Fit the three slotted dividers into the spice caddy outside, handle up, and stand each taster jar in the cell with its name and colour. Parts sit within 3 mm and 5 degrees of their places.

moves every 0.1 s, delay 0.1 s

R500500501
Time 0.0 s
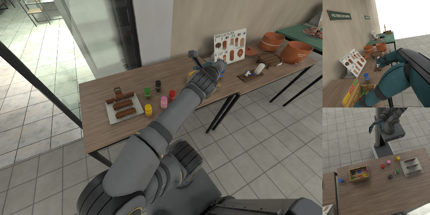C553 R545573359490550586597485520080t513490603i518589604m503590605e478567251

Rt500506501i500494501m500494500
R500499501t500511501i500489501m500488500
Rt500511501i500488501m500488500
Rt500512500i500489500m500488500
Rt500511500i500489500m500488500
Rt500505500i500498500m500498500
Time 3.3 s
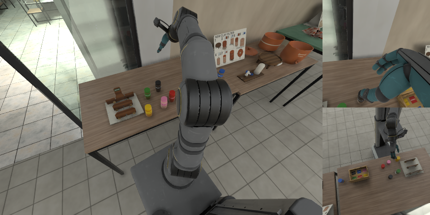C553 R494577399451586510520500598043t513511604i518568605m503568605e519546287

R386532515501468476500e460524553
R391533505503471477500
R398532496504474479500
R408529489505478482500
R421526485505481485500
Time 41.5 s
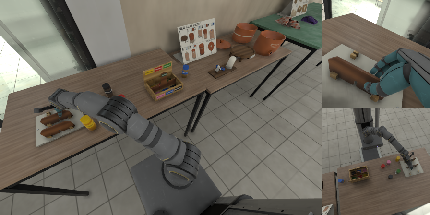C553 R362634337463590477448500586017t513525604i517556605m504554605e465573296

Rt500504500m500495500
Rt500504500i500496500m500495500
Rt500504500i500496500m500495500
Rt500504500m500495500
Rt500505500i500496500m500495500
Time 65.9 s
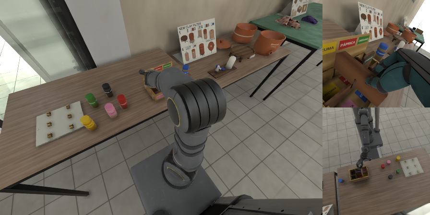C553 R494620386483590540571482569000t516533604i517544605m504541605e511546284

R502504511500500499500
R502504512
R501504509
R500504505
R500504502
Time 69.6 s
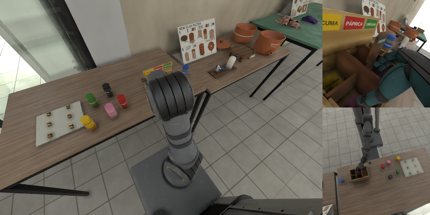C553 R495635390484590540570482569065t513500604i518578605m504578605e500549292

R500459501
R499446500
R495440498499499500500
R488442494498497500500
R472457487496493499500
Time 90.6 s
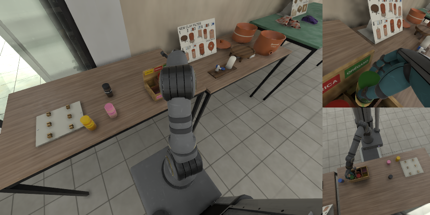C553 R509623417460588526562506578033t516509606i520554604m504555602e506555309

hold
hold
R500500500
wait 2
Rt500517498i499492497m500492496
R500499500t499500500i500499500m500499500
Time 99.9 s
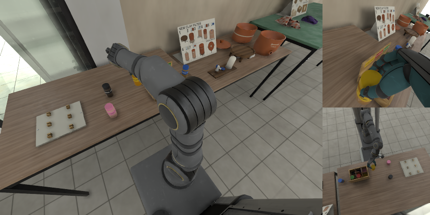C553 R463599382470590531572500569033t513513606i521557605m504559604e507546284

R546502542501516500500e484507520
R539502535501514500500
R524501522
hold
R504499503
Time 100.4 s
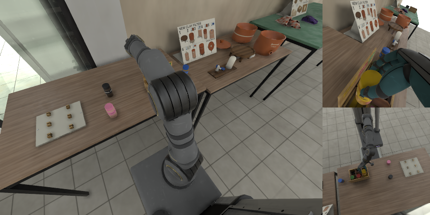C553 R480600397477590537585500553033t513513606i521557605m504559604e501549292

hold
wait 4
R499500499
hold
hold
hold
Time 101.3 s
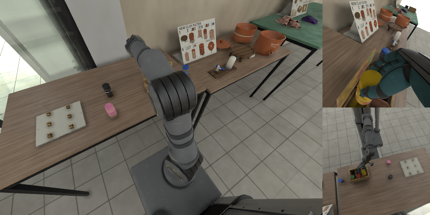C553 R480600397477590537585500553033t513513606i521557605m504559604e501549292

hold
R501510503499501503500
R502522505498501505500
R502536506498500505500
R501543504498500504500
R501546502499500502500
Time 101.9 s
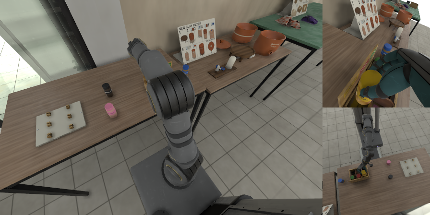C553 R480606399473590536585504552033t513513606i521557605m504559604e500550294

R501544501
R500536500
R500526500
R500517500
R501512500
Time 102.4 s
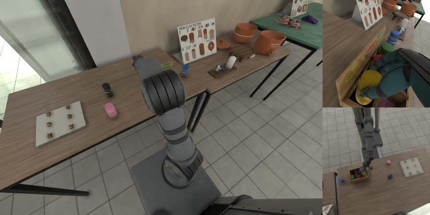C553 R480623399472589535585506552033t513513606i521557605m504559604e496552297

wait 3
Rt501528494i498487496m500487495
Rt500510499i499495499m500495499
Rt500499500i500501500m500501500
Rt500499500i500501500
Rt500499500i500502500m500502500
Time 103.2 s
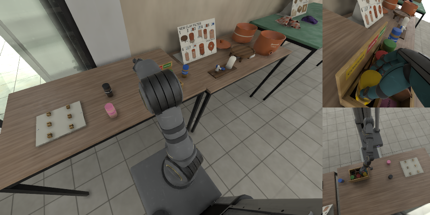C553 R480626399472589535585506552035t513511606i521558605m504560604e495553298

Rt500499500i500502500m500503500
Rt500496499i500506500m500507500
R502497500t500493498i499511500m499514500
R502486501i498512500m499520500
R506473503t500497499i497508500m499519500
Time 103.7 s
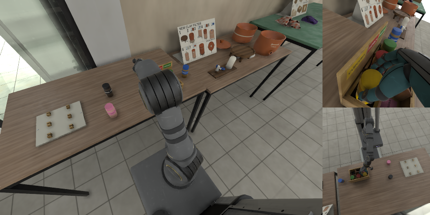C553 R480626399472590535585506552050t513506605i521567605m504569605e495553298

R520466511i498504500m499515499
R537470521501500500500t500501500m500504500
R551480530501500499500m500495501
R558490534502500498500m500490501
R561497536m500490501
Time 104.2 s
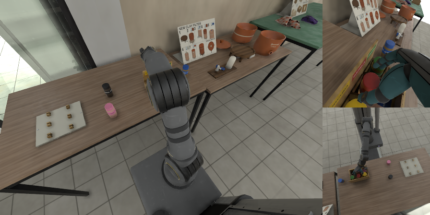C553 R492615406472589535585506552060t513504604i518573605m503582605e499552299

R562502536502500498500t500501500
R562504536
R561506536502499498500
R561508536
R560510535502500498500
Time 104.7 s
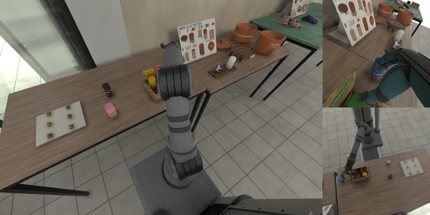C553 R518616422474589537585502553055t513505604i518573605m503574606e504557311

R552513530
R542515524
R525511515
R512506507
hold
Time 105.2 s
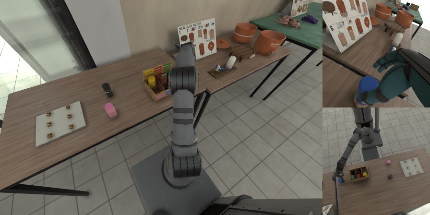C553 R536621433476589538585501553055t513505604i518573605m503574606e512565323

hold
R498506500t499503500i499498500m500497500
R497513499t499505500i499495500m500495500
R497518499t500501500i499500500m500500499
R498518499t501511499i500493499m500496499
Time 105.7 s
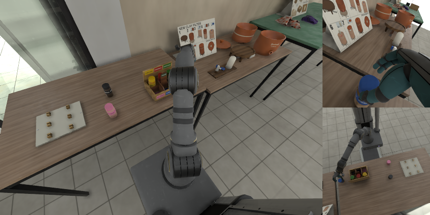C553 R536624433476589538585501553050t512508604i517570605m503571606e512566323

R499513500t500502500i500498500m500498500
Rt500510500i500493500m500495500
Rt500497500i500501500m500499500
hold
Rt500495500
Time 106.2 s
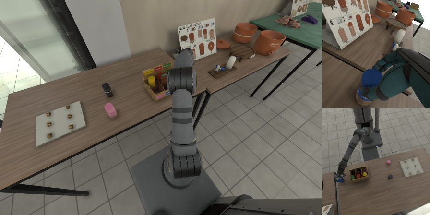C553 R536628433476589538585500553041t513513604i517566605m503568605e511567324

Rt501506500i500493500m500493500
Rt502520501i501491502m500490502
Rt503527497i501481496m500482494
Rt503531493i501481495m500482493
Rt502535489i500481495m501482493
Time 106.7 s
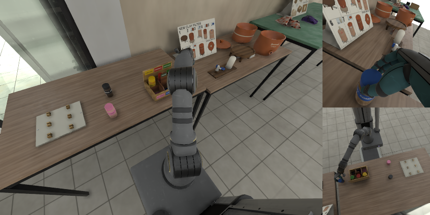C553 R536628433476589538585500553033t515515606i519562606m503562605e511567324

Ri499484497m501486496
Rt500537489
Rt500536489
hold
hold
R500486499
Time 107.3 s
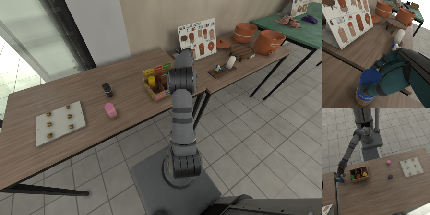C553 R536628433476589538585501553033t515516607i520562606m503562606e511567324

R498470498501499499500
R493452491
R486443483500498500500
R479442473500497500500
R473446466500496500500
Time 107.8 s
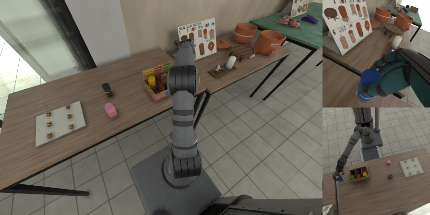C553 R533613429476589539584500554033t515516607i520562606m503562606e511562319

R468453460500495500500
R464459456499495500500
R462465453499494500500
R461469450499494500500
R460473449499494501500
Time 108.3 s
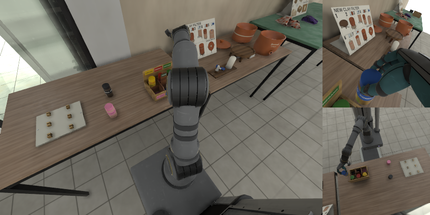C553 R519594411473589537580499560033t515516607i520562606m503562606e510550300

R460479449499494501500
R464491456499495500500
R472502465499496500500
R482506479
hold
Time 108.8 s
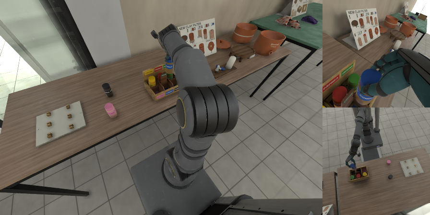C553 R505589392470589535576500565033t515516607i520562606m503562606e515546281

hold
hold
hold
R499511504499499501500
R498524507
R498538508499500501500
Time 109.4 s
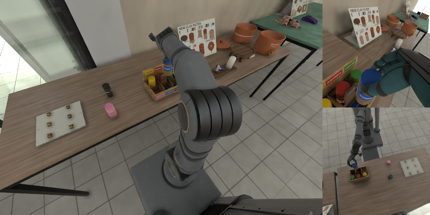C553 R503591391469589533575501566033t515516607i520562606m503562606e515546279

R499545505499500501500
R499548502
R500549501
R500549500
R500547500
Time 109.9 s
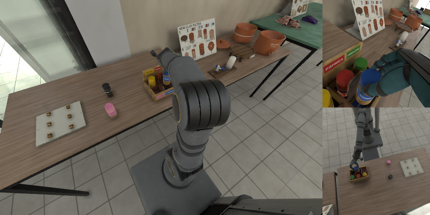C553 R502611393468589532575502566033t515516607i520562606m503562606e513546284

R500539500
R500530500
R500520500
R500513500
R500507500
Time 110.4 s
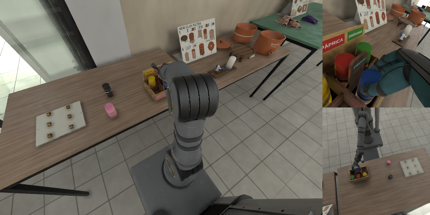C553 R502625393468589532575502566033t515517607i520562606m503562606e510547290

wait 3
Rt500527493i499487497m501488496
R500501501t500509499i500496499m500496499
Rt500499500i500501500m500501500
Rt500499500i500501500
Rt500499500i500502500m500502500
Rt500498500i500502500m500502500
Rt499495499i500505500m500505500
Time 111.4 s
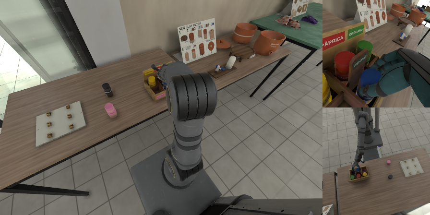C553 R502626393468589533575502566038t515514607i520564606m503565606e510547290

R500498500t498491497i499507499m500510499
R500486500t498489498i498511499m500514499
R499471500t499489498i498512499m500514499
R492455500500498500500t499493500i498507500m501508500
R482447499501496500500i499503500m501502500
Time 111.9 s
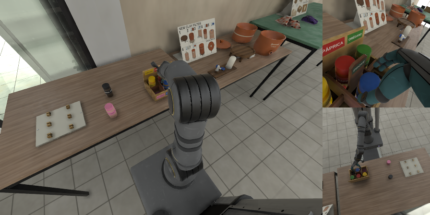C553 R502621393468589533575502566064t513502604i519577606m503580605e511547289

R465452498501492500500m500498500
R450464496500488500500m500497500
R439481496500486500500t500501500
R434494495500484500500
R432505495500484500500
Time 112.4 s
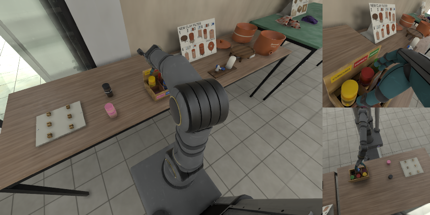C553 R484605391464589528565502576066t513500605i518579606m503579605e512546284

R432511495500484500500
R432515495501484500500
R433517495501484500500
R434517495501484500500
R433517495500484500500
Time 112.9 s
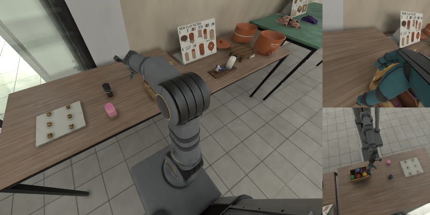C553 R455610388459589520545501589065t513501605i518579606m503579605e505547289

R433517495500484500500
R433517495500484500500
R433517495501484500500
R435517495501485501500e475517523
R441516495501486501500
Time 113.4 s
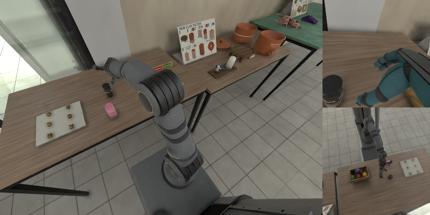C553 R426617385456589510523500597065t513501605i518579606m503579605e495552298

R452513497500489501500
R470508498
hold
R497500500501499500500
hold
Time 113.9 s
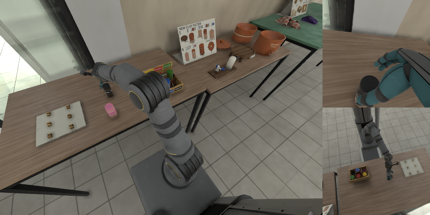C553 R417622384455589505511500599065t513501605i518579606m503579605e494558305

hold
R501506501t500502500i500498500m500497500
R501513501t500507500i500493500m500492500
R500518501t500502500i500501500m500499500
R500518500t500511500i500494500m500497500
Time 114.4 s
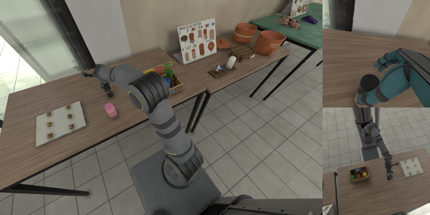C553 R417624384455589505511500599058t513504605i518575606m504574605e493559305

R501512500t500501500i500499500m500498500
Rt500503500i500497500m500495500
Rt500502500i500497500m500495500
R500500501m500496500
Ri500497500
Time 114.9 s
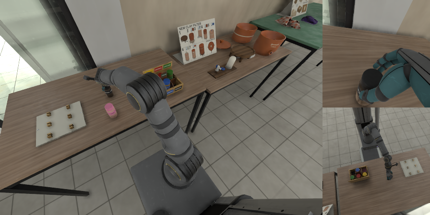C553 R417628384455589505511500599049t513509605i518572606m504570605e492560305

Rt500506500i500496500m500497500
Rt499503500i500494500m500494500
Rt501515499i500487500m500488501
Rt503526497i501481496m500482493
Rt504531493i500481495m500492499
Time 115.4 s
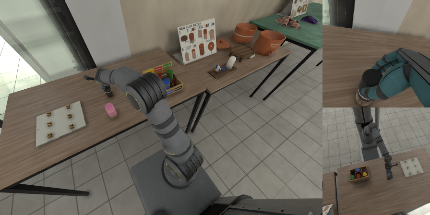C553 R417628384455589505511500599035t513515605i518563606m503564606e492560305

Rt503533491i500481494m500487499
Rt501535490i500481494m501482492
Rt500535489m501481492
Rt499536489i498481494m501482491
Ri497483494m500484493
